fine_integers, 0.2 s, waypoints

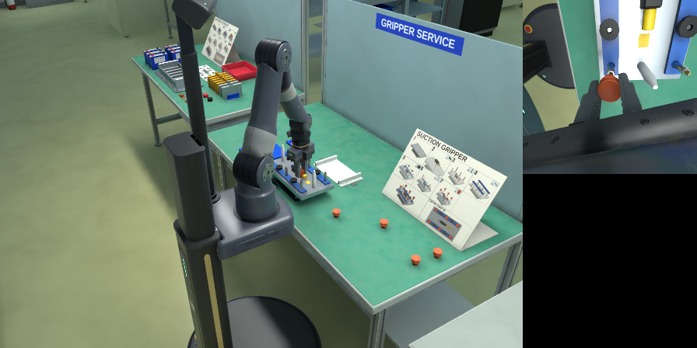R 326 136 153, 0 0 -100, 96 27 0, 26. Base. Camera -483 -1179 1140, 37 76 -54, 88 -46 -5
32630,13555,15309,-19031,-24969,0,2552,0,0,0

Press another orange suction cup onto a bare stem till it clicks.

32687,13514,14624,-19027,-24975,-10,73,-3,-14,0
